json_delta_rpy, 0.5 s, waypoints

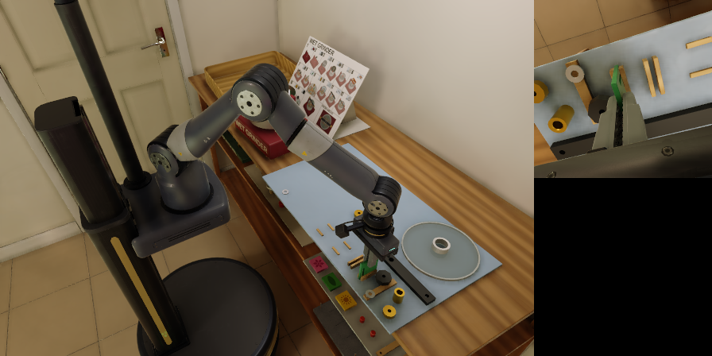R 395 -453 70, 0 1 -100, 0 100 1, 4. Base. Camera -44 -858 841, 31 70 -65, 89 -46 -7

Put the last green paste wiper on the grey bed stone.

{"arm": {"position": {"x": 9.9, "y": 128.8, "z": 81.5}, "rotation": {"roll": -0.2, "pitch": -0.2, "yaw": 32.0}, "grip": 0.00}}
